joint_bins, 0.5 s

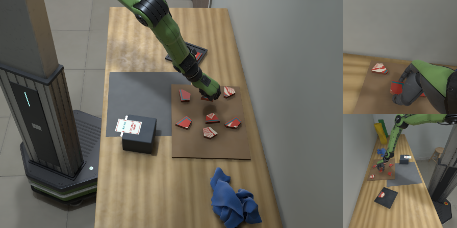R joints -63 70 74 -25 159, 117 -697 55, 23 -1 -97, -7 -100 0, 22, tips 15 21 124, 15 74 125, 6 43 69, -10 41 61. Torso joints 850. Base. Camera -972 -904 1231, 61 20 -77, 38 -92 6

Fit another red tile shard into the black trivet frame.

127 129 128 128 129 20 128 128 128 128 128 128 128 128 128 128 128 128 138 128 128 128
